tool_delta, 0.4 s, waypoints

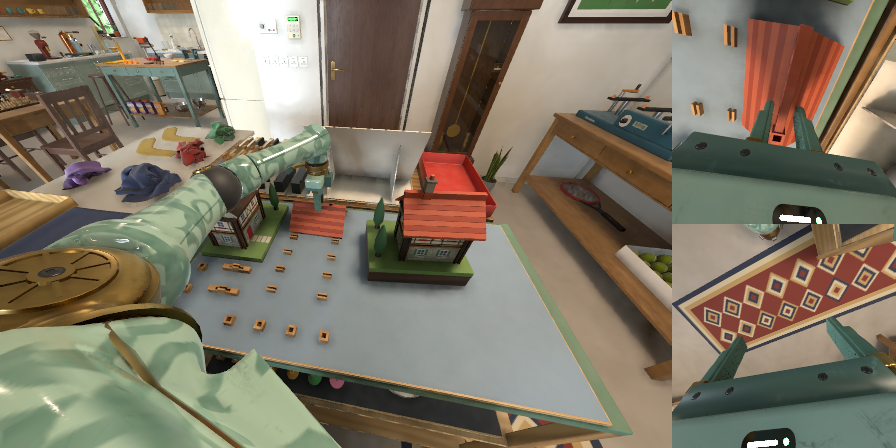R 476 293 -275, 1 100 0, 35 0 94, 110. L -55 446 594, 0 100 -1, 18 1 98, 28. Base. Head 39 42. Camera 536, 0 67 74, 100 0 0

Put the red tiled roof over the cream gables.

R500500500 L501500503500500500472
